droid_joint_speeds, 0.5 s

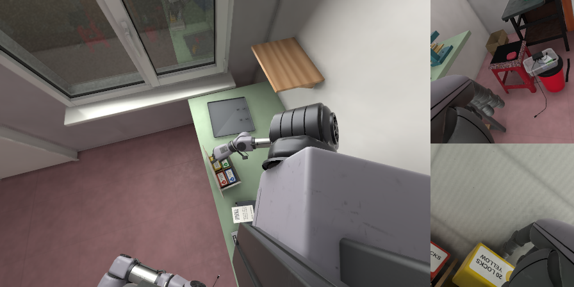R joints -45 26 116 68 -27 -61, 221 -266 77, 22 17 -96, 78 57 28, 17, tips 23 32 125, 24 88 125, 5 40 64, -11 40 66, -27 37 59. L joints 15 5 65 -12 -109 155, 383 390 70, 8 4 -100, 92 -39 6, 96, tips 15 12 123, 26 -105 124, 5 -106 125, -16 -106 122, -40 -102 103. Torso joints 596. Base. Head -74 69. Camera 175 -54 924, 10 -35 -93, -96 -27 0

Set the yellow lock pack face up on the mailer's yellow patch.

[0.06, -0.14, 0.00, -0.46, -0.21, 0.30, 0.98, 0.000, 0.000, 0.000, 0.000, 0.000, 0.000, 0.000, 0.000, 0.000, 0.000, 0.000, 0.000, 0.000, 0.000, 0.000, 0.00, 0.00, 0.00, 0.00, 0.00, 0.00, 0.00, 0.000, 0.000, 0.000, 0.000, 0.000, 0.000, 0.000, 0.000, 0.000, 0.000, 0.000, 0.000, 0.000, 0.000, 0.000, 0.000, 0.000, 0.000, 0.000, 0.00, 0.00]
